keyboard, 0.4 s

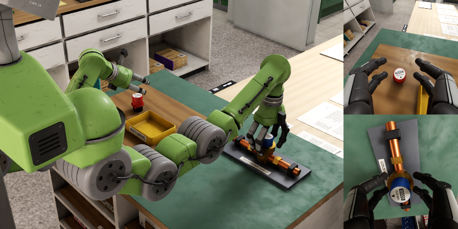R 281 802 1129, 0 100 0, 83 0 56, 54, tips 19 -35 146, 18 35 146, -18 35 146, -18 -36 146. L -130 749 1426, 46 62 64, 82 -1 -58, 61, tips 18 39 147, 18 -39 147, -18 -38 147, -18 38 147. Base. Camera 1727, 0 52 85, 100 1 0

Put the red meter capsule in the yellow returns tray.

R> x5 thumb 0 4 0 index 0 -3 0 middle 0 -3 0 ring 0 6 0 L> x1
